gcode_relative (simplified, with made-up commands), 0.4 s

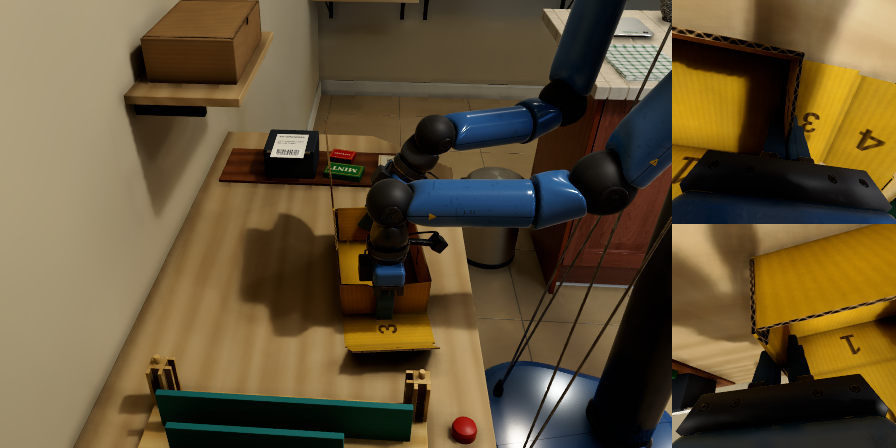R 559 -96 48, 57 -1 -82, 10 99 6, 15. L 571 132 15, 0 0 -100, 11 99 0, 6. Base. Camera 770 908 755, -12 -81 -57, -99 15 0

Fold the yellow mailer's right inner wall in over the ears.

T1 G91 G1 X-1.2 Y-4.7 Z-3.8 A-3.0 B0.3 C0.1 S0.4
T2 G91 G1 X0.0 Y0.0 Z0.0 A0.0 B0.0 C0.0 S0.0
M100 (base) 0.0 0.0 0.1
